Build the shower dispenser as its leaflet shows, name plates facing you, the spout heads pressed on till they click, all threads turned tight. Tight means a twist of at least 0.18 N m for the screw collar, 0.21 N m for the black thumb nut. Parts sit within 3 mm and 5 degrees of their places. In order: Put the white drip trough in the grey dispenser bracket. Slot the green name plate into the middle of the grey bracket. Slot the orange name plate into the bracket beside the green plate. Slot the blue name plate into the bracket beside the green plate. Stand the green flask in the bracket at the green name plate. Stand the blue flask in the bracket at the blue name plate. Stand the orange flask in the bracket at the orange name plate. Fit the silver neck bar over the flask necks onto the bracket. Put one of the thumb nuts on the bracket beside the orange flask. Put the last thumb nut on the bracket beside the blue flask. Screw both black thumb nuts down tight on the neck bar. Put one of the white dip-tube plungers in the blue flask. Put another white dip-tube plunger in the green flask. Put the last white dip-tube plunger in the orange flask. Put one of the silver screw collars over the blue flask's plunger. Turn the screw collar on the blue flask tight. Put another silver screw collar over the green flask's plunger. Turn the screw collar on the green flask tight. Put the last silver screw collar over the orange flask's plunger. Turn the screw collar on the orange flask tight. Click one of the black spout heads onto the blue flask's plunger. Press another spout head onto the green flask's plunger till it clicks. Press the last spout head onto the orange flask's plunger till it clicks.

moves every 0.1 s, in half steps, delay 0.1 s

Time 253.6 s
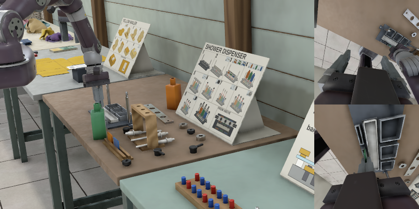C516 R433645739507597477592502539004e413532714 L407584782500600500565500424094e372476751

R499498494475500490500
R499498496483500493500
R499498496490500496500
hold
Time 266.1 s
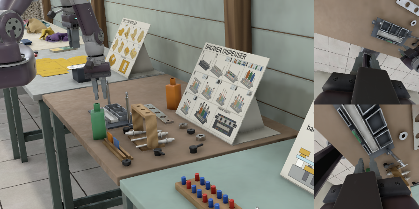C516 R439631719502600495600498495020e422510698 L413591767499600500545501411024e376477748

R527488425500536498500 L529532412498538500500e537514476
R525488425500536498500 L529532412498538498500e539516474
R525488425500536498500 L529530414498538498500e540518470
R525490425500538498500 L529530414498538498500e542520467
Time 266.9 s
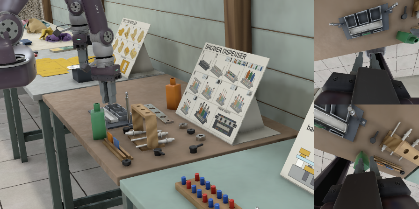C516 R451627688501600497582497444020e432503677 L426605731499600501491501400024e395486733

R525488425500536500500 L529532414498538498500
R525488425500538498500 L529532414498538500500
R527488425498538498500 L531532412498538500500
R527488427498538498500 L531532414496538497500
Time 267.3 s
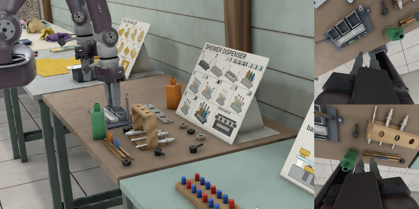C516 R456625674501600498566498425020e435501668 L432611715499600501467501406024e400491724

R525488427500536500500 L529532416496538497500
R525488427500536500500 L529532416498538500500
R527488425500538498500 L530532416498538500500
R527488425500538498500 L531532414498540498500
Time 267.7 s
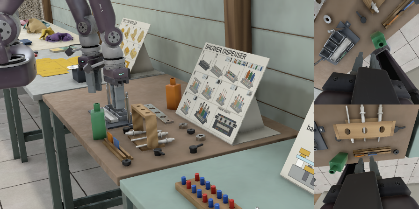C516 R463623657500600498540499409020e438499653 L440619695499600501439500420024e407502710

R527488427498536500500 L530532416498538498500
R525488427498538500500 L529532416498538500500
R525488427500538500500 L530534416498538500500
R527488427500536500500 L528536420498538498500
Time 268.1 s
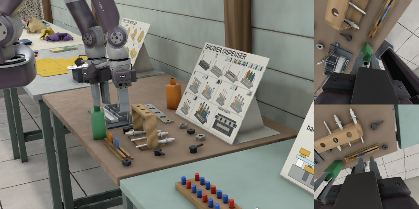C516 R468620641500600499514499401020e439499642 L446627677499600501420500440024e411514699

R525488427500536500500 L523546435498536498500
R524488429498538500500 L516554452496532497500
R524488433498536500500 L509550473496522497500
R520488441498530500500 L504536490
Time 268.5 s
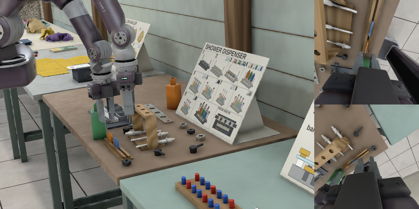C516 R474618626499600500487500401020e439500633 L450637666500600501408500460024e413527692

R516490456498522498500 L500518500498504500500
R509494471498516498500
R502496486500508500500
hold
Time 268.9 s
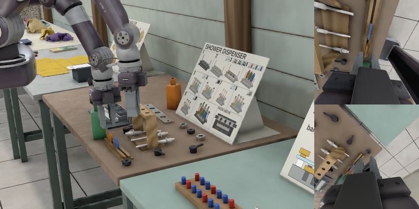C516 R477617619499600500475500403020e440501629 L450640666500600500408500461024e414529692

hold
hold
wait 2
R497498504 L494498501
R497498506
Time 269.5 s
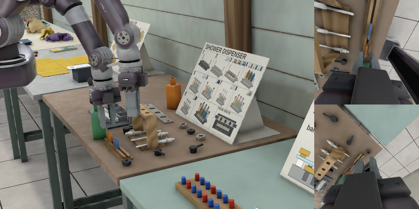C516 R477617619499600500475500403020e440501629 L450640666500600500408500461024e414529692

hold
hold
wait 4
L500510502500498498500
L502522500
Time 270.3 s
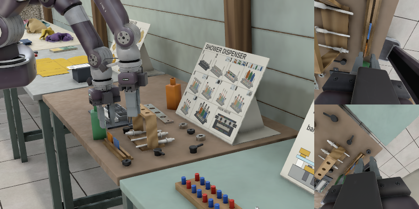C516 R477617620499600500475500403020e440501629 L450640666500600500408500461024e414530692

L502532500502498500500
L502536500500498500500
L500530502
L498520502
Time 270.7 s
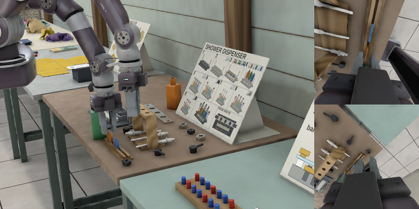C516 R477618620499600500475500403020e440501629 L451647666500600501408500460024e415536691

L498510502
hold
hold
L498498502500500500476
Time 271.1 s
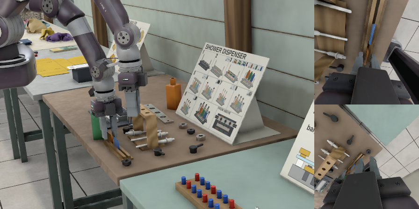C516 R477617620499600500475500403020e440501629 L451650666500600500408500460024e415538691

hold
hold
hold
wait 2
L498480502500498500500
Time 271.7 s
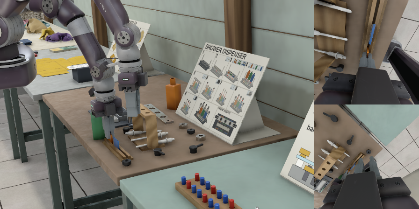C516 R477617620499600500475500403020e440501629 L451650666500600500408500460004e415538691

L498460502500494500500
L498450502500482500500
L498448502500470500500
L498444502500464500500
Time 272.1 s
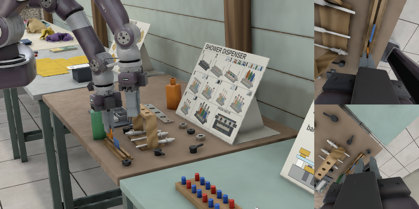C516 R477617620499600500475500403020e440501629 L451642666500600500413500451004e414530692

L498442502500462500500
L498442502500462500500
L495442503500462502500
L494444509500462502500
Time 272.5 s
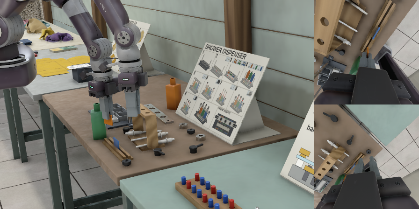C516 R477617620499600500475500403020e440501629 L451630666501600500430501429004e412520694

L493446519500462500500
L491452529502464500500
L488458536502464500500
L486468544500462500500
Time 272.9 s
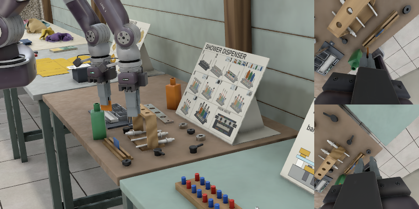C516 R477617620499600500475500403020e440501629 L450619671500600501452501412004e409511698

L485476550500462500500
L483486554500462502500
L482494556500462502500
L484498556500462500500
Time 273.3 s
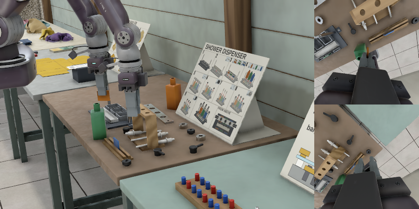C516 R477617620499600500475500403020e440501629 L447615681500600500479500402004e407504705

L484498556502462500500
L482500556502462500500
L482500556500462500500
L484500556500462500500
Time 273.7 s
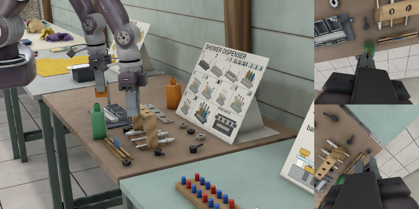C516 R477617620499600500475500403020e440501629 L444615693500600500507500400004e407501711

L482500556500462500500
L482500556502464500500
L484500556502464500500
L482500556500462500500
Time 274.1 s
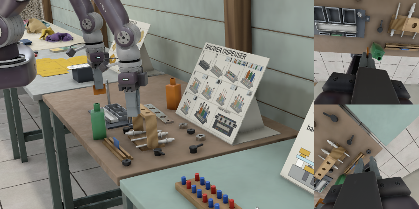C516 R477617620499600500475500403020e440501629 L441616704500600500534500406004e406498717

L482500556500462500500
L482500556500462500500
L482500556502462500500
L484500556502462498500
